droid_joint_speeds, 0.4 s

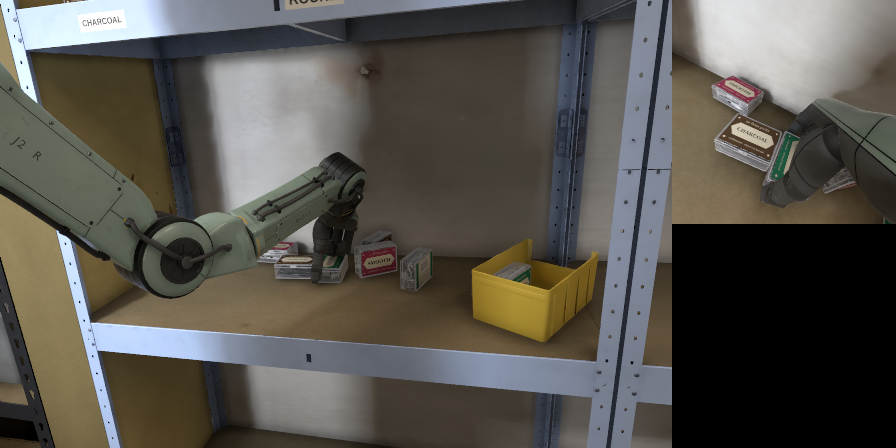R joints 29 32 70 30 -77 -26, 716 -201 23, -1 26 -97, 100 4 0, 57, tips 20 3 149, 19 106 150, 8 52 89, -13 48 80. Torso joints 543. Camera -187 -482 397, 92 25 -29, 24 -97 -6

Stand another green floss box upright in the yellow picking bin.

[0.00, 0.00, -0.01, 0.00, 0.00, 0.00, 0.64, 0.000, 0.024, 0.002, 0.002, -0.023, 0.002, 0.000, 0.000, -0.009, 0.000, 0.000, -0.011, 0.000]
